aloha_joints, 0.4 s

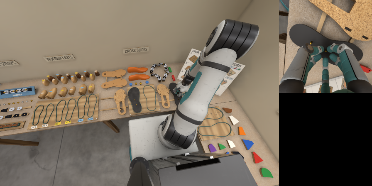R joints 35 35 123 0 22 -5, 408 -242 52, 0 0 -100, 87 -50 0, 25, tips 0 -20 147, 20 -6 147, 12 16 146, -12 17 146, -19 -6 146. Torso joints 773. Base. Camera 7 175 862, 49 -7 -87, -15 -99 0
[0.609, 0.619, 2.142, 0.007, 0.382, -0.095, 0.16, 0.000, -0.020, 0.147, 0.020, -0.006, 0.147, 0.012, 0.016, 0.146, -0.012, 0.017, 0.146, -0.019, -0.006, 0.146, 0.773, 0.000, 0.000, 0.000]

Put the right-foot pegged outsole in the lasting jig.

[0.605, 0.620, 2.144, 0.007, 0.379, -0.091, 0.16, 0.000, -0.021, 0.147, 0.020, -0.006, 0.147, 0.012, 0.017, 0.146, -0.013, 0.017, 0.147, -0.020, -0.006, 0.147, 0.773, 0.000, 0.000, 0.000]
